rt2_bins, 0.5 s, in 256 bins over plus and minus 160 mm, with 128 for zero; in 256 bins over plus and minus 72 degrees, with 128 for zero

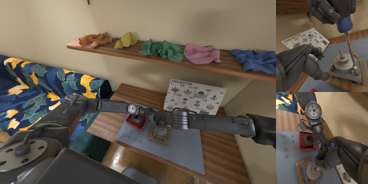R 403 4 242, -8 2 -100, 79 62 -5, 19, tips 13 22 104, 20 53 105, 4 55 105, -9 36 47, -18 35 43. L 478 29 139, -4 -46 -89, -63 70 -33, 49, tips 13 -8 104, 20 -70 106, 5 -70 105, -8 -34 55, -18 -33 50. Base. Camera 130 27 753, 66 23 -71, 33 -94 0

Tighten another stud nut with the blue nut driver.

0 129 128 128 128 128 85 240 127 128 129 128 128 128 128 128 128 128 128 128 128 128 128 128 128 128 128 128 128 98 128 128 128 128 128 128 128 128 128 128 128 128 128 128 128 128 128 128
